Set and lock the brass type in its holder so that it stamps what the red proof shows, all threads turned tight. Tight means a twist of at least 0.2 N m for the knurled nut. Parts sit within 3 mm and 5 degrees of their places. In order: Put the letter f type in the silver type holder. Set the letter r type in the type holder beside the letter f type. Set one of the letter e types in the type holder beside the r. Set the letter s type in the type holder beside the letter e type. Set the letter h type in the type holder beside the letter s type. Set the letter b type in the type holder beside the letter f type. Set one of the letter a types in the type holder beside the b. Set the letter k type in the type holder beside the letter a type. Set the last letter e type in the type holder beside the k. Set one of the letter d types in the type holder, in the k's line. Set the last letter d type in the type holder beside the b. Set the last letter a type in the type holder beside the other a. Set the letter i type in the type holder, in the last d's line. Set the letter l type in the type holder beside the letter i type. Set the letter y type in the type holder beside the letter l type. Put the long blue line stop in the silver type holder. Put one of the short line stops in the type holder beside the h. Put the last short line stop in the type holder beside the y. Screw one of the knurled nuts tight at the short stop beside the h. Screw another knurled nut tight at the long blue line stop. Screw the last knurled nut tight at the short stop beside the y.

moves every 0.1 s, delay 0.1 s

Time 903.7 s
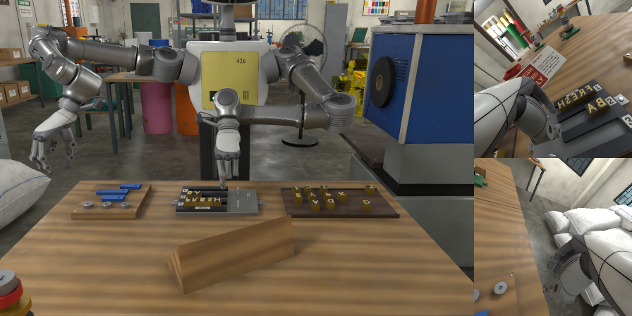C520 R380586471500600500431500428029t515528634i525573635m507573635r489544572e345511556 L497601482498600496490503599012t515470634i517428636m507455576r489456569e584559524

L575497502501497499500r500501502e563490529
L574498502501497499500m499499502e561489534
L574499502500497499500e559489540
L574501502500497499500e554487543
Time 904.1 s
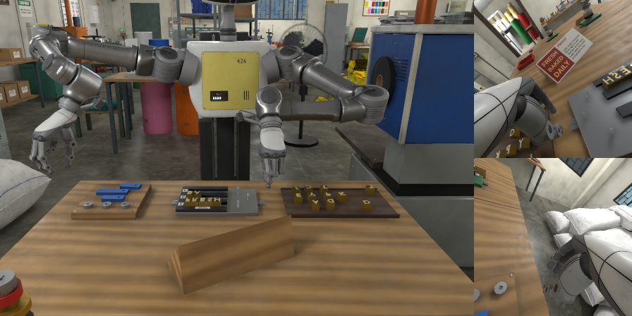C520 R380586471500600500431500428029t515528634i525573635m507573635r489544572e345511557 L529601483499600497486503599013t515470634i517428636m507454579r489457571e611555539

L575503502501497499500m500499501e550483546
L574504502501497499500e545482548
L572505502500497499500e538483548
L567505502500497499500e531485545
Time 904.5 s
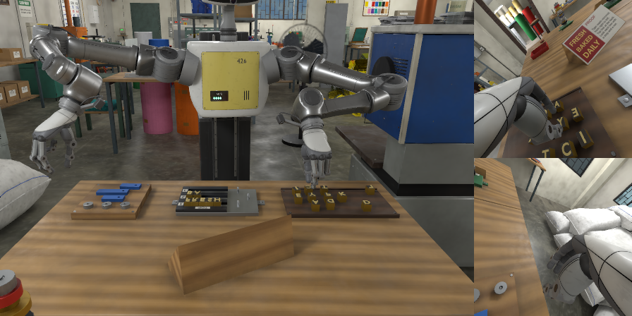C520 R380586471500600500431500428029t515528634i525573635m507573635r489544572e345511557 L560603484500600498482502598013t515470634i517428636m507453580r489457571e631547560

L551504502e520486532
L531503501500498499500
L514501501
hold
